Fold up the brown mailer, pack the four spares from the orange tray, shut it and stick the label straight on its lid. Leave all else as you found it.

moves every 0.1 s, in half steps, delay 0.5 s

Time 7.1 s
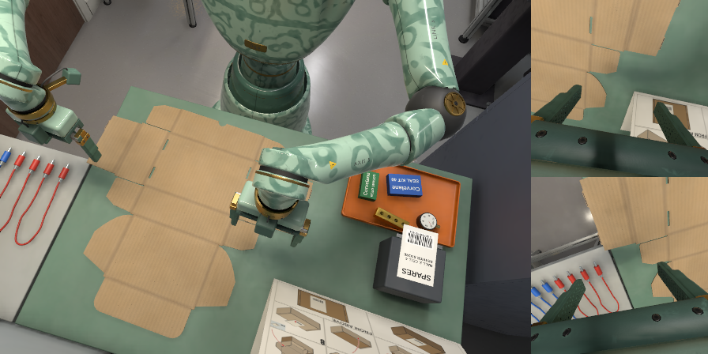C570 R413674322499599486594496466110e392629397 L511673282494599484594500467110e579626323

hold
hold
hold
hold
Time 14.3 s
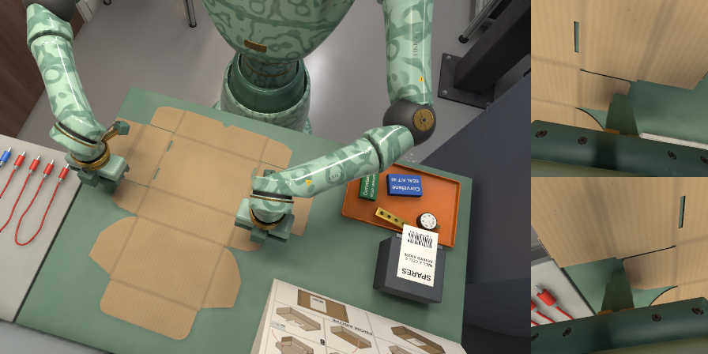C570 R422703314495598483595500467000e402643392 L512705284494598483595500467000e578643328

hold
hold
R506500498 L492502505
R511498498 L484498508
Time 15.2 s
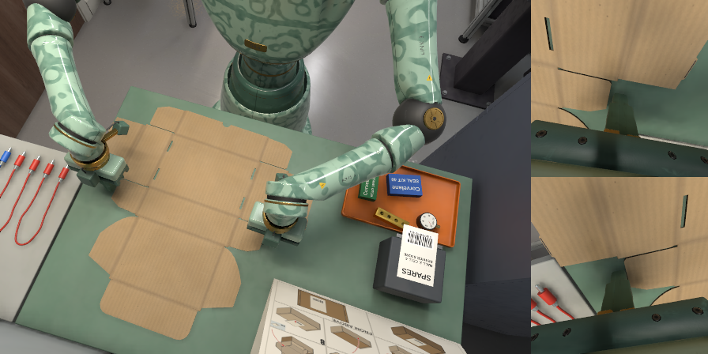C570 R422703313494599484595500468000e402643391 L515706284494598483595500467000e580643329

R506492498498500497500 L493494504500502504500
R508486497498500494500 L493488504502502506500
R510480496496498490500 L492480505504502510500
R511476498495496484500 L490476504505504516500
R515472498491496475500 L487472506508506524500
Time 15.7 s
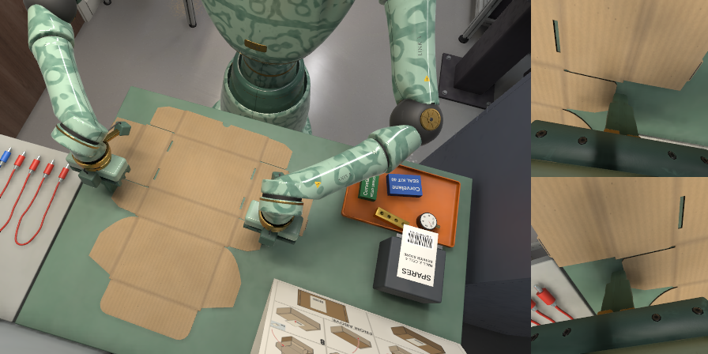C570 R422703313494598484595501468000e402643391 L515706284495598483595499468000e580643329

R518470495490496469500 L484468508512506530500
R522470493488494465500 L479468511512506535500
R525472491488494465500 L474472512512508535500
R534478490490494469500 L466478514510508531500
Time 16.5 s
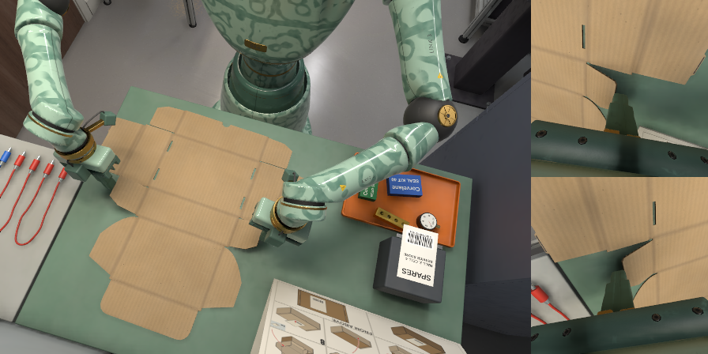C570 R425694312520595476593474473000e397642397 L512697285469595492590526464000e588643331

R567508479497500495500 L433508525502500506500
R559522482 L440520521
R551530484499500498500 L450530518
R540536489 L461534513
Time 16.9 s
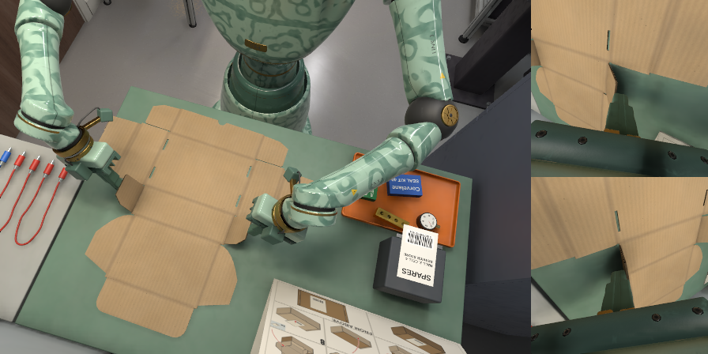C570 R435691309537589472588457478000e400645395 L502694288453588500582543463000e585645331

R526534493 L473532510
R514520496 L487520506
R504506500
R501502502 L500500500
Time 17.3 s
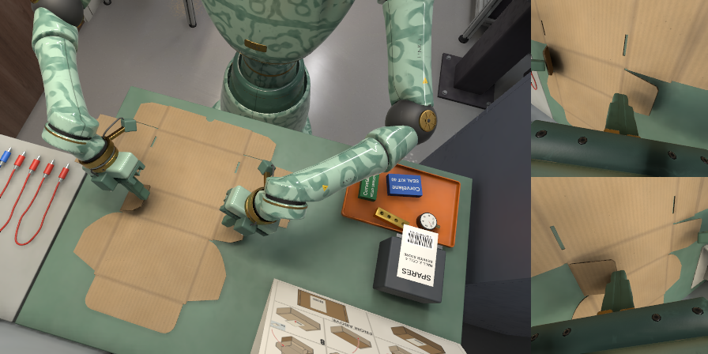C570 R448694304539587471586454479000e407648390 L489697293451587501581546464000e576648331

hold
hold
hold
hold
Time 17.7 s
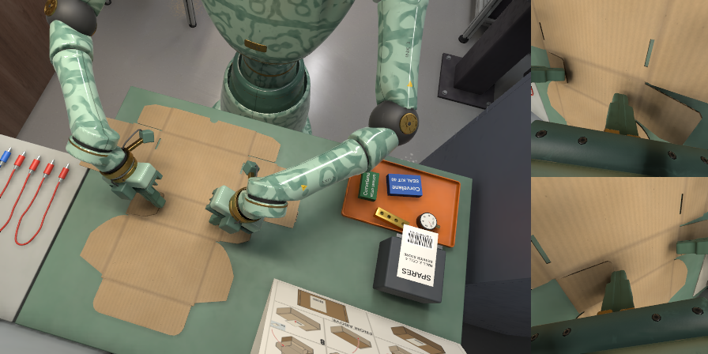C570 R453699303539587471586454479000e410650389 L484703295451587501581546464000e572651332

hold
L502498499
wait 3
R497470511 L533470493
R496442524 L569444485500498500500
R499448543499500506500 L593450482
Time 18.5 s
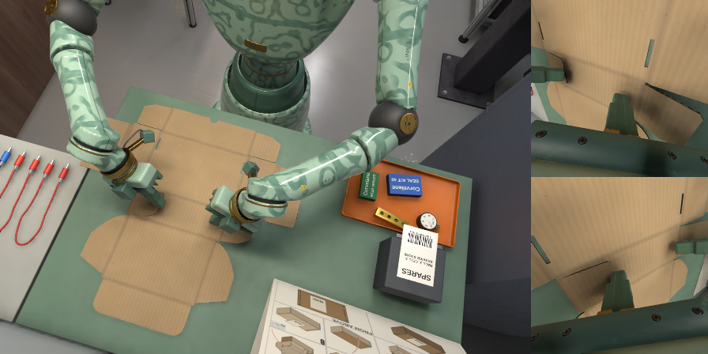C570 R453699303539587470586454479000e410650389 L484703295451587500581546463000e572651332

R503476562500500512540 L601478481500498500500
R502494560503502519540 L596506480500498500500
R500498552502504525540 L580524480500496500500
R494500546502504529540 L536538489
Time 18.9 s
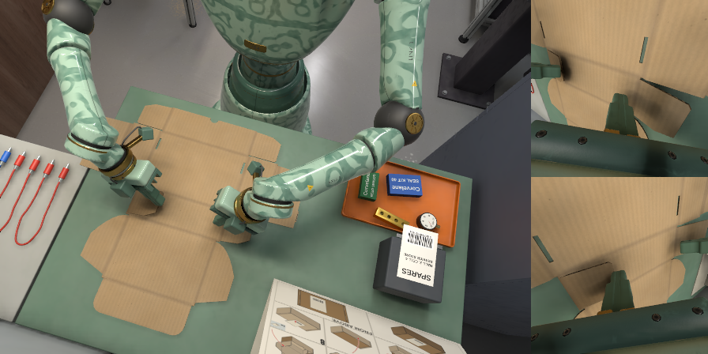C570 R452692306539587470586454479000e407648390 L493696292450587500581546464000e579648331

R484504543503504531540 L495544496
R470508535503504531540 L483532499
R464510530502504529500
R464512522502504529500
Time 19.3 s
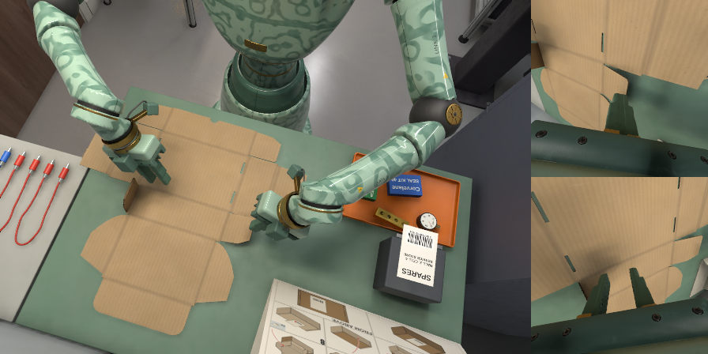C570 R453691317527591469591466477040e400646396 L510697289450587499582546466000e594647334

R464520518501504528500
R469534515500502519500
R475542513
R486532509
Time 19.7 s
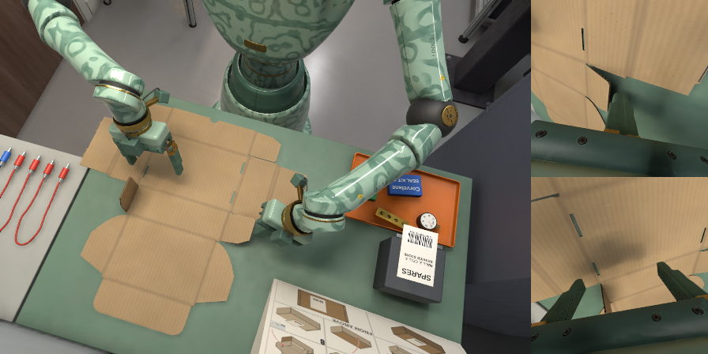C570 R447692324505595470596487474110e398643397 L509704288451587499582546466000e591649335

R498518504
R500514500
R501514502
R501508502
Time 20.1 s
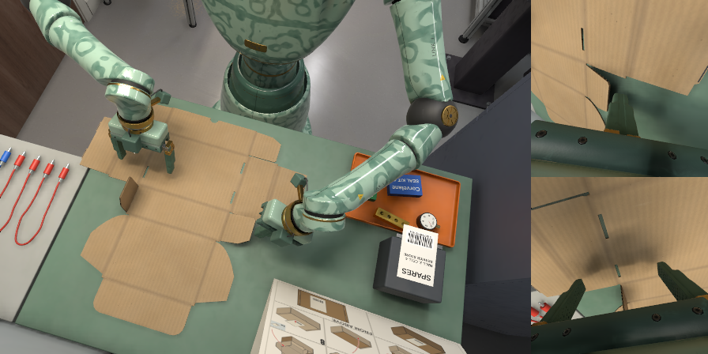C570 R441699327491595470596500472110e398645398 L510703288451587499582546466000e591649335

hold
hold
R501510502
R501514502
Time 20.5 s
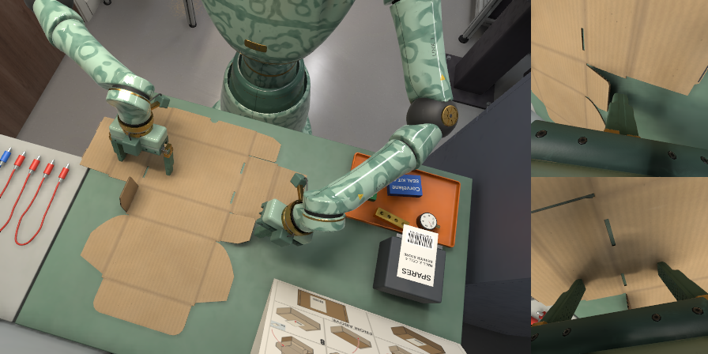C570 R440702327491595470596500472110e398646399 L510703288451587498582546466000e591649335

R501520502
R501526502
R501528502
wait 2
R501530502 L491506501
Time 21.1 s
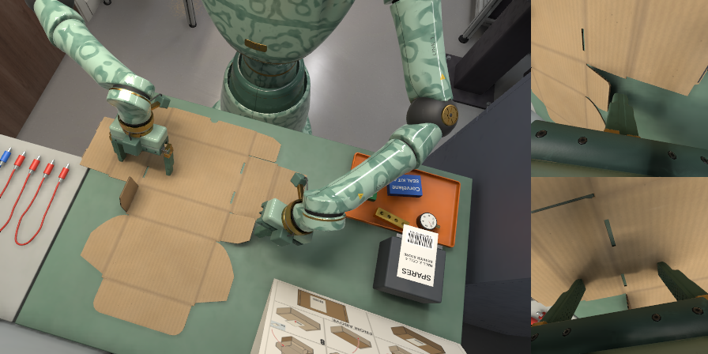C570 R440702327491595469596500472110e398646399 L510703288450587498582546466000e591649335

R501532502 L483506503503498501500
L477488505
L474468504
L469460508
L465464508
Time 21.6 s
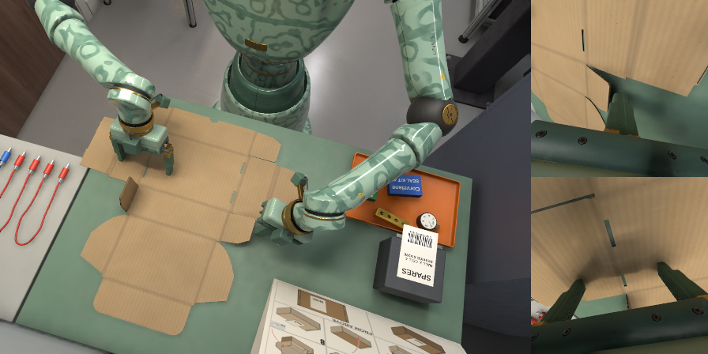C570 R440702327491595469596500472110e398646400 L510703288450587498582546466000e591650335

L453470511
L441480516
L433494518
L431510518
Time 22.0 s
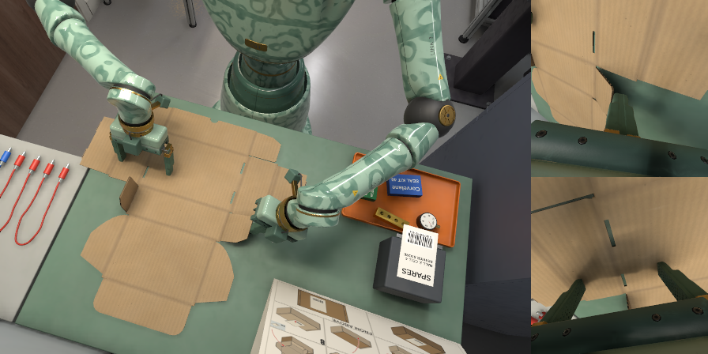C570 R440702327491595469596500472110e398647400 L504698290450587499582547467000e589648334

L436522514
L443532515
L459538509
R501532502 L468538506
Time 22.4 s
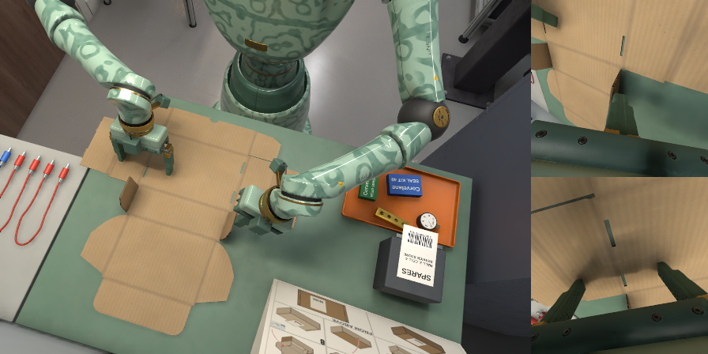C570 R440702327491595469596500472110e398647399 L494694293450587499582547467000e581647331

L485524502
hold
hold
hold
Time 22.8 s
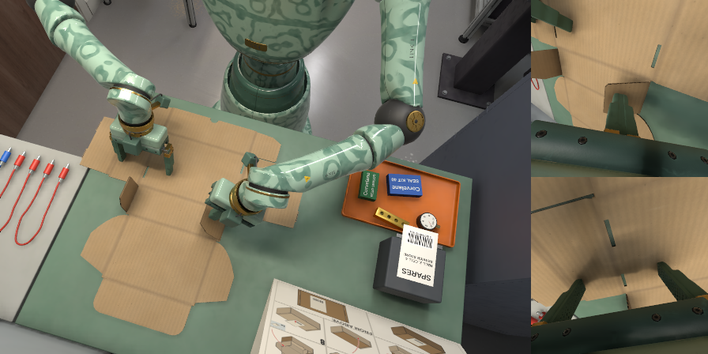C570 R440702327491595469596500472110e398647399 L482699297450587499582546467000e571650332

hold
L498504497
L497506495
L497504492
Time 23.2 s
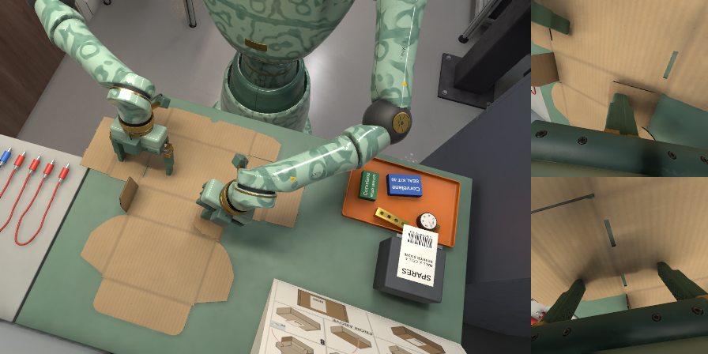C570 R440702327491595469596500472110e398646399 L479702298450587499582547467000e569651333

hold
L498502497
hold
hold
L486480504499504498500
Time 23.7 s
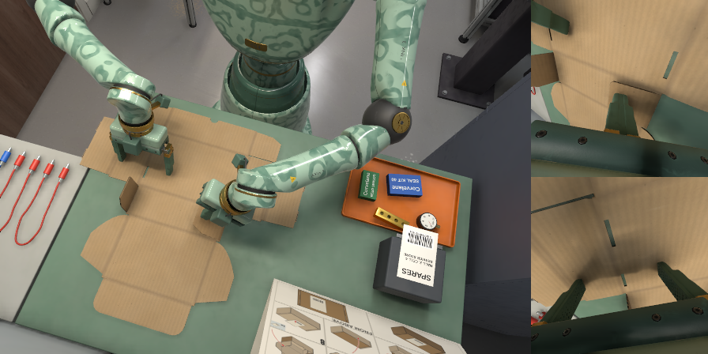C570 R440702327491595469596500472110e398647399 L479703298450587499582547467000e569652333

L472452515499506498500
L480452529496514498500
L507474541492526495500
L525492548490534492500
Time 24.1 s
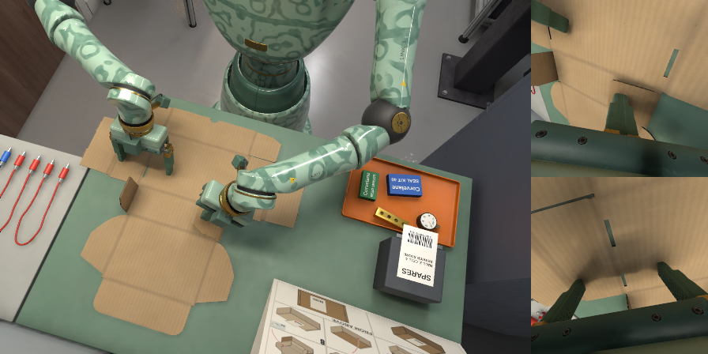C570 R440702327491595469596500472110e398647400 L479703297450587499582547467000e569651333

L526498550489536493500
L525500551490534495500
L526502552491534494500
L526502552490536492500
